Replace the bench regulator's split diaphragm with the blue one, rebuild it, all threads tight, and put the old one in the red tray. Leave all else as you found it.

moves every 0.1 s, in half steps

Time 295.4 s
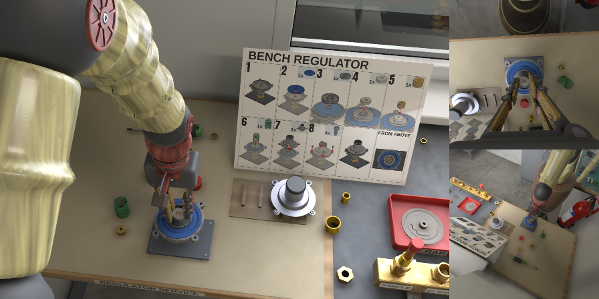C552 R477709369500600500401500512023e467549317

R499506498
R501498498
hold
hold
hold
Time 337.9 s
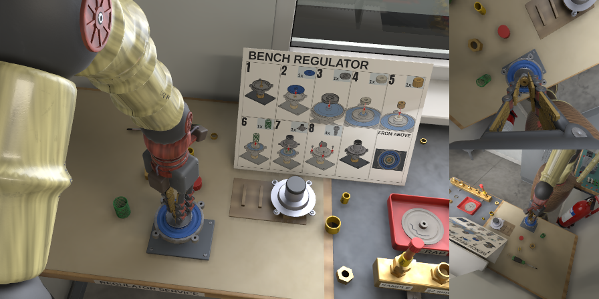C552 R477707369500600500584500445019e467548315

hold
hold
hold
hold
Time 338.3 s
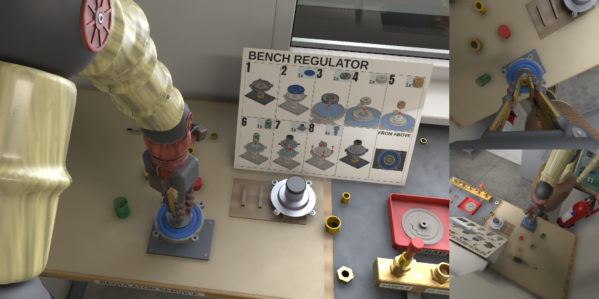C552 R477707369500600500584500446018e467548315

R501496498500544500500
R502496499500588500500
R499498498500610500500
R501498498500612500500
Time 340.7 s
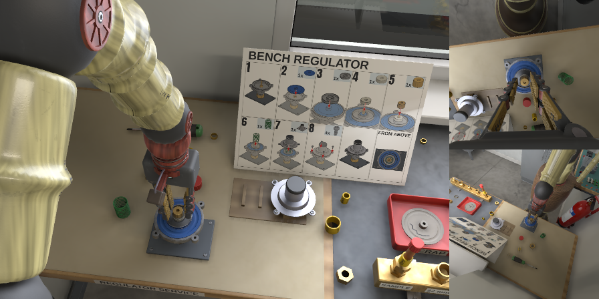C552 R477706369500600500402500519030e467548315

hold
hold
R499476498
R498458499500500500516
R488456503
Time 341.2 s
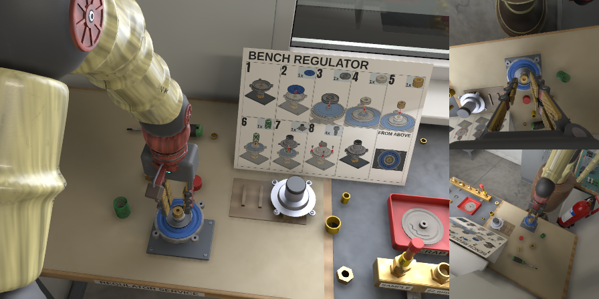C552 R477701369500600500402500519030e466546312

R475472507500498500500
R458490519
R441506528500496500500
R420520534501494502500
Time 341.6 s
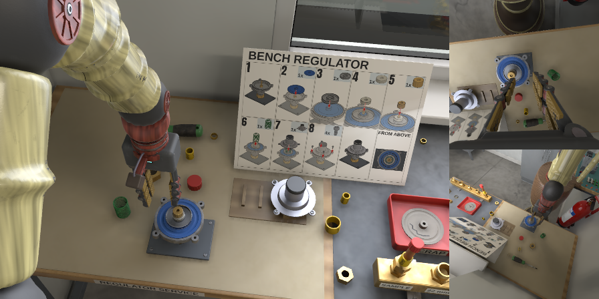C552 R467701374501600500401501517046e462545313

R409526537501494502500
R406528541501494502500
R409532537501494502500
R428540530501494502500
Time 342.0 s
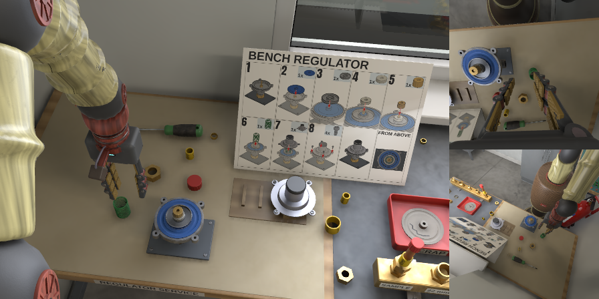C552 R448708382501600500401501513046e454551322

R451544519
R474546510
R487542504
R496532501
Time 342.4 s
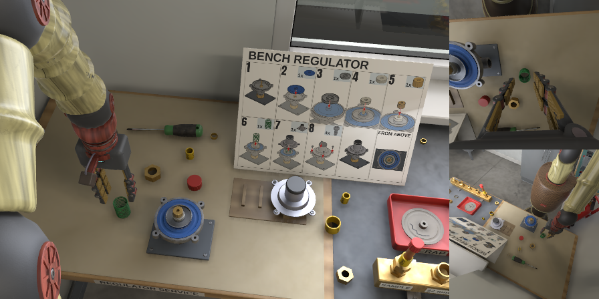C552 R443717384500600499401500512046e450557330

R499520498
R500508500
R501502498
hold
hold
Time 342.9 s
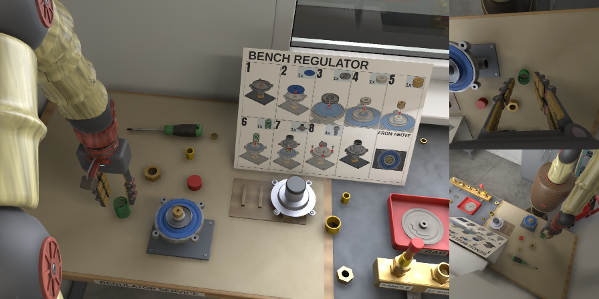C552 R443719385500600500401500512046e449559332

hold
R501508498502498499500
R501518498
R501528498
R502526499
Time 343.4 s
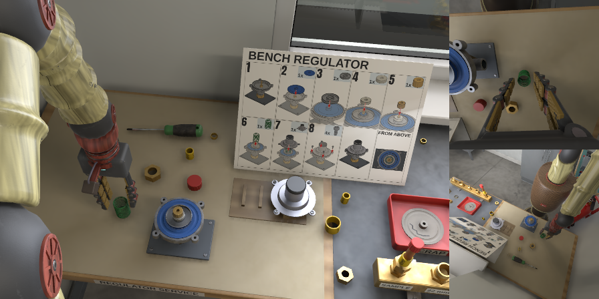C552 R442723385500600500401500511046e449562334

R501520498
R501510498
R501502498
hold
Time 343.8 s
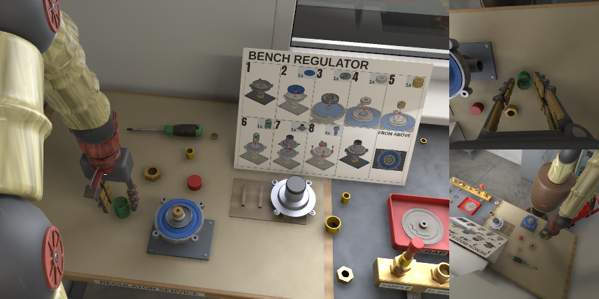C552 R442727385500600500401500511046e449564336

R501498498500500500483
hold
hold
hold
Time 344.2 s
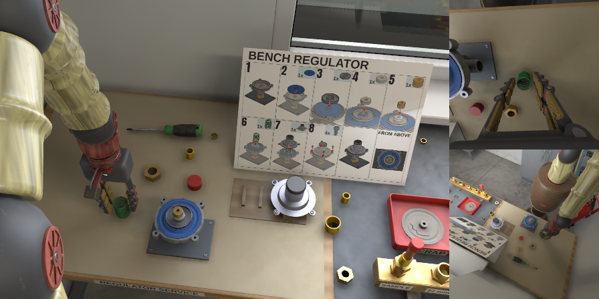C552 R442727384500600500401500511040e449564336

hold
hold
hold
hold
R501476498
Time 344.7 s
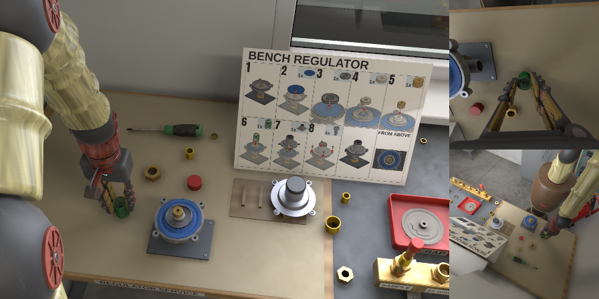C552 R442727384500600500401500511032e449564336

R503454497
R505432496
R512426492
R530432487
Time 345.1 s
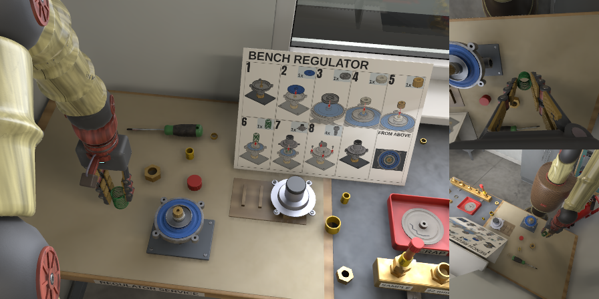C552 R444714384500600501401500511032e450557329

R549444477
R574448468
R589446461
R592448458
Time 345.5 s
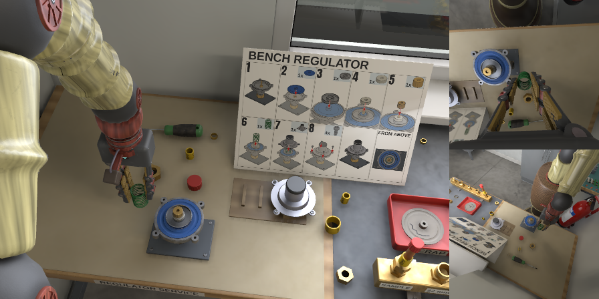C552 R459703377500600501401500511032e457549318

R587450457
R577456465
R565462472
R549476477
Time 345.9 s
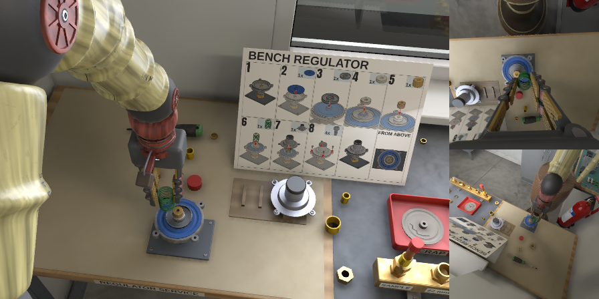C552 R473695371499600501401499511032e463543308

R537488483
R522502489
R511508495
R503508497
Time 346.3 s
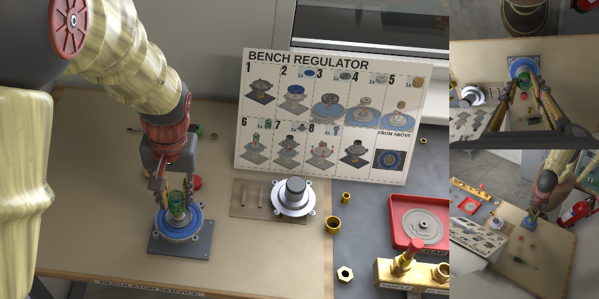C552 R477696369500600500401500511032e465543307

hold
hold
hold
hold
hold
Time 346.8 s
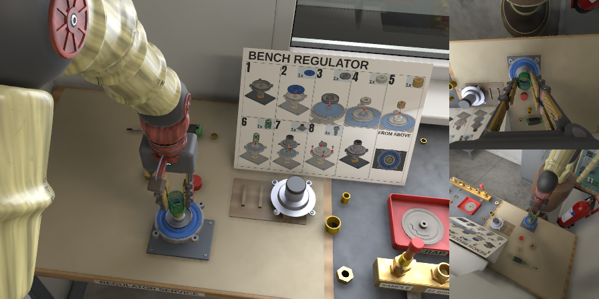C552 R477696369500600500401500511032e465543307

hold
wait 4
R501502498
R501506498
R501510498
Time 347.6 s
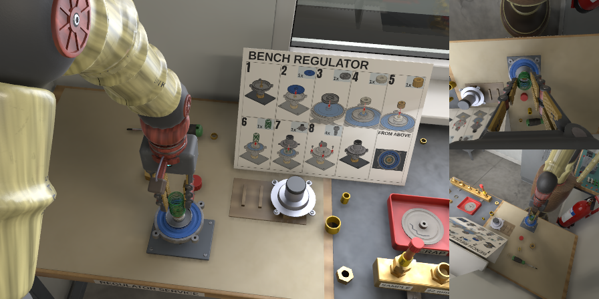C552 R477697369500600500401500511032e465543308

R501510498
R501510498
R499508498
R499508498
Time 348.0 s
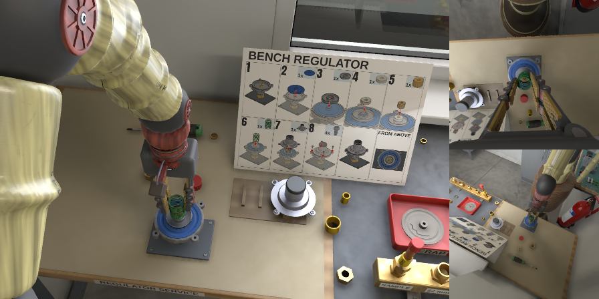C552 R477700369500600500401500511032e466544310

R501508498
R501506498
R502506499
R502506499
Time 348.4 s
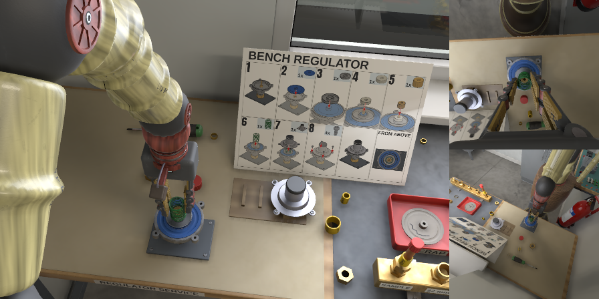C552 R477702369500600500401500511032e466545311

R501508498
R499508498
R499508498
R501506498
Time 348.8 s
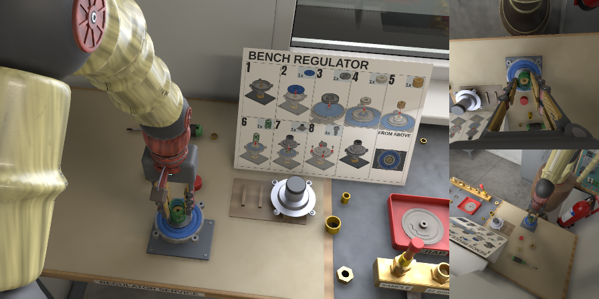C552 R477704369500600500401500511032e466547313

R501506498
R501506498
hold
R501496498
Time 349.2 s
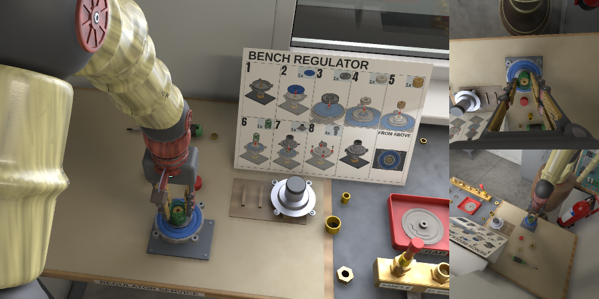C552 R477705369500600500401500511032e467547314

hold
hold
hold
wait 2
R500498500500500500514
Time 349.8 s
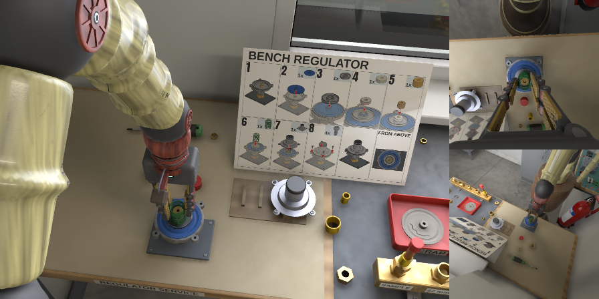C552 R477705369500600500401500511032e467547314

hold
R499496498
R501496498
R501496498
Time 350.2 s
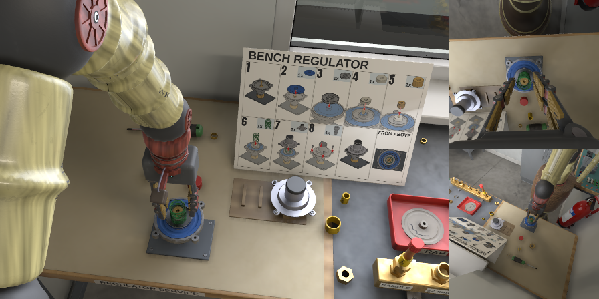C552 R477705369500600500401500511046e466547314

hold
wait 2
R501478498
R501456498
R502442499
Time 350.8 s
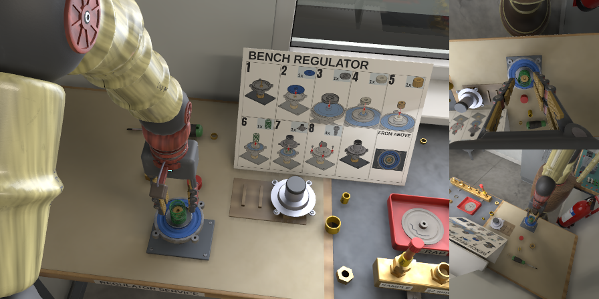C552 R477700369500600500401500511046e466545311

R506444498500500500512
R520460504
R536480510500498500500
R556502519
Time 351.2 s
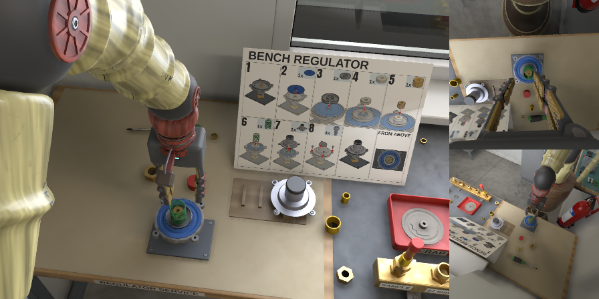C552 R482693371500600501400500510049e466542306

R573514526500496500500
R588522530500496500500
R598522534500496500500
R602524534500496500500
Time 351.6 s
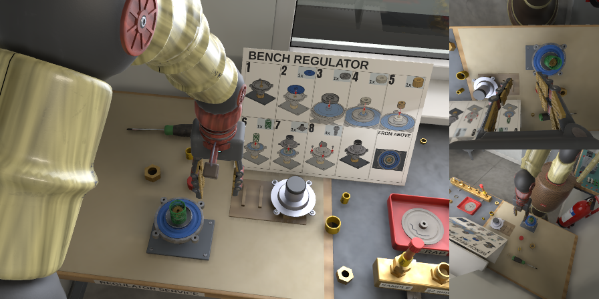C552 R500698378499600500400499507058e475547314

R604524536501494498500
R604526536
R603524536501496498500
R598524534501496498500
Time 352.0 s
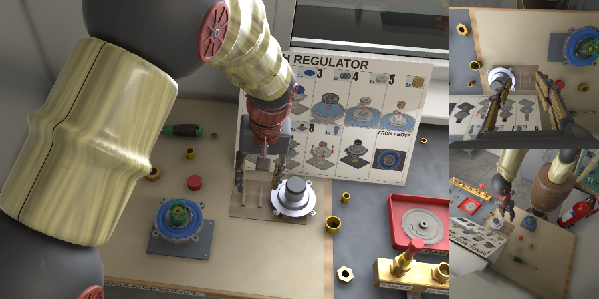C552 R521704386499600500400499504058e487555323

R593522533501496498500
R581520528501496498500
R568516526501496498500
R551516518
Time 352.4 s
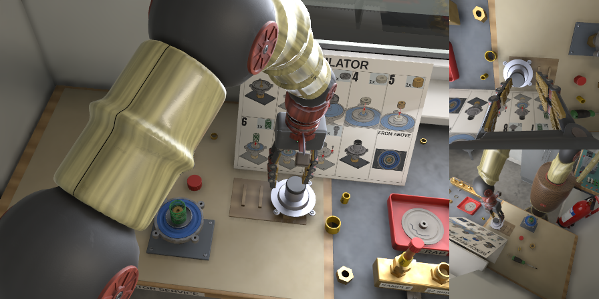C552 R538708392499600500400499501058e497563329

R535516513501498498500
R518516505
R507514502
hold
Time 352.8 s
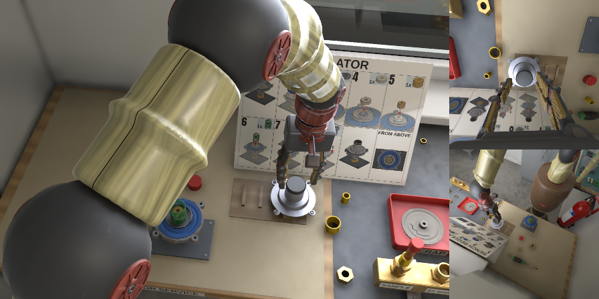C552 R541712393499600500400499501058e501567332

hold
hold
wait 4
R495496497
hold
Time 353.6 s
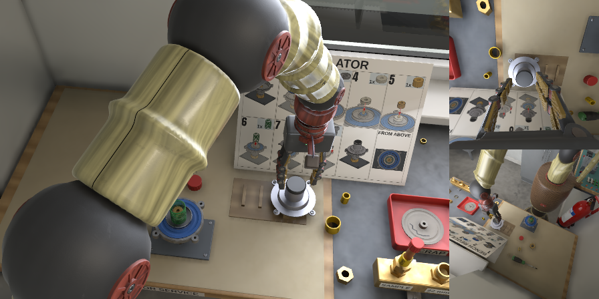C552 R541712393500600500400500501058e501567332

hold
hold
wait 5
R499510498
R499524498
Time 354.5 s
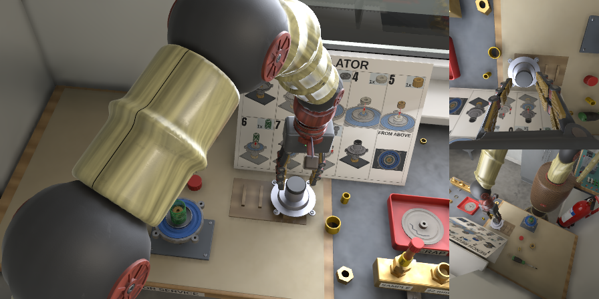C552 R541714393500600500400500501058e501567332

R499536496
R499534498
R498526499
R498516499
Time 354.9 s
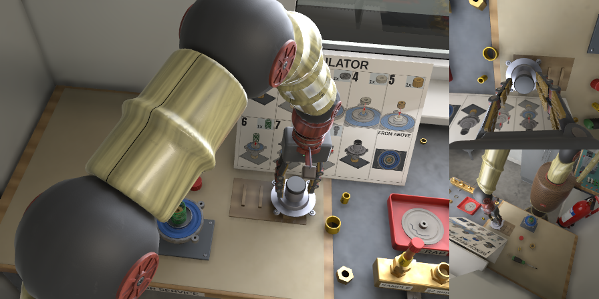C552 R541721393500600500400500501058e503572335

R498504499
hold
R497496497500500500460
R498498499500500500460
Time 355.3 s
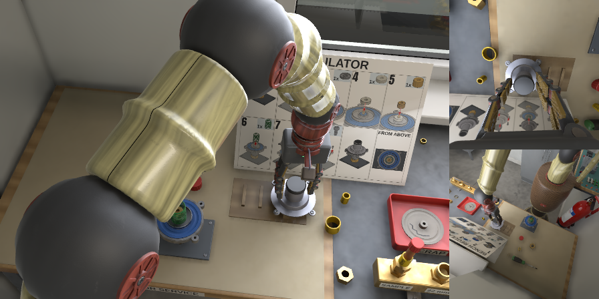C552 R541722393500600500400500501058e503572335

R499498498500500500460
hold
R499496498500500500460
R498496499500500500460
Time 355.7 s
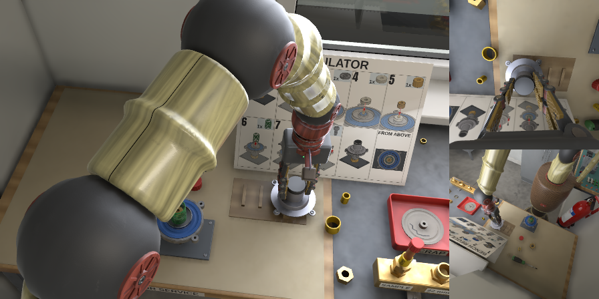C552 R541722393499600500400499501044e503573336

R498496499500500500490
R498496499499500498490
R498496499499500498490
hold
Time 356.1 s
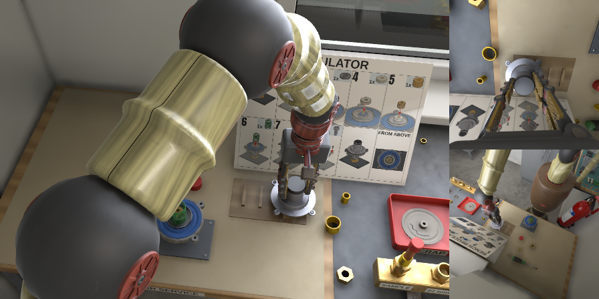C552 R541722393500600500400500501043e503573336

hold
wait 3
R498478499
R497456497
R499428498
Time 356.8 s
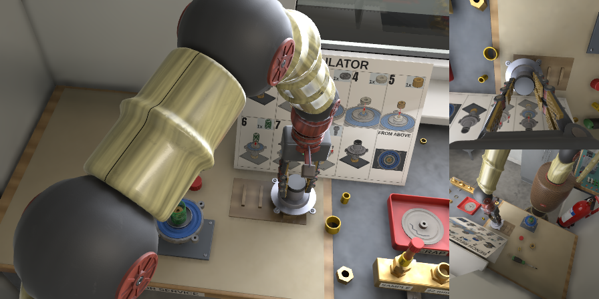C552 R541718393500600500400500501044e502570334

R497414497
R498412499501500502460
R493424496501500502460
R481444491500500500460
